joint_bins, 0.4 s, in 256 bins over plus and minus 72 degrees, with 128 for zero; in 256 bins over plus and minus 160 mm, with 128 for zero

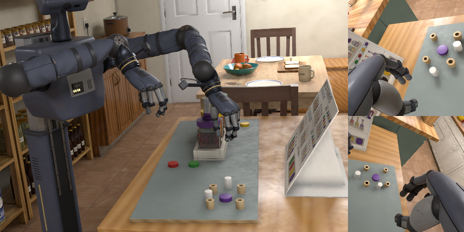R joints 102 41 -86 110 66 -86 77, 559 -134 285, 3 5 -100, 99 -12 2, 32, tips 15 23 125, 24 71 126, 6 70 125, -10 40 66, -21 39 60. L joints 102 23 -112 78 79 -47 46, 671 69 159, -1 0 -100, -95 32 1, 36, tips 15 -21 125, 24 -72 126, 7 -72 126, -10 -40 66, -22 -39 60. Torso joints 673. Base. Camera 1445 -1230 669, -57 77 -28, 81 58 -8

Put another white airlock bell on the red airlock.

128 128 128 128 128 128 128 86 128 128 128 128 128 128 128 128 128 128 128 128 128 128 128 109 104 131 91 127 135 120 95 128 128 128 128 128 128 128 128 128 128 128 128 128 128 128 128 128 128 128
